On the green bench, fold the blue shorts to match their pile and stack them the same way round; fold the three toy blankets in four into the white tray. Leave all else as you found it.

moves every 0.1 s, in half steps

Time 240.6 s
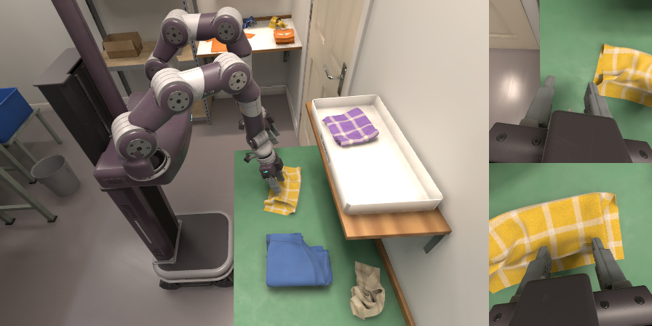C548 R521714411532592478469489406056e486593416 L523701466552584487484495401042e483583473

R548508540525492501500 L492458537509484485500
R530504527516494500500 L496472523
L498490508
hold
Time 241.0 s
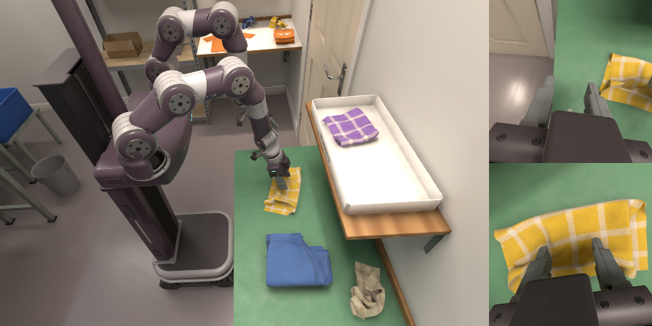C548 R528715417532594490472500404056e488595413 L522696471558581495491500400042e480580474

R500498500501500498500
hold
hold
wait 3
L498498496
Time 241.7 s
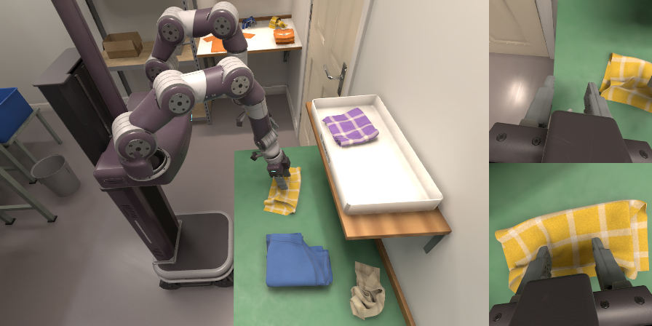C548 R528715417533594490472500404056e488595413 L522696471558581495491500400042e480580474

hold
hold
hold
R508520498
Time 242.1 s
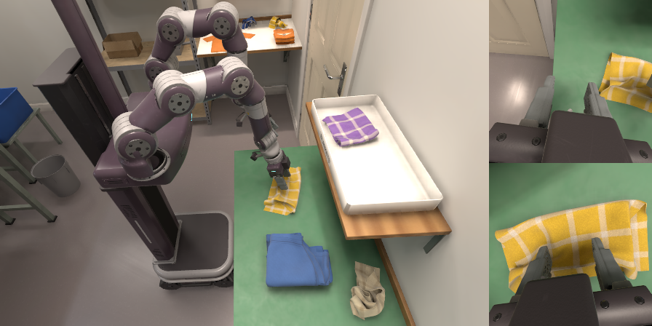C548 R528715417533594490472500404056e488595413 L522696471558581495491500400042e480580474

R515538498
R511542497
R504532498
R498522499
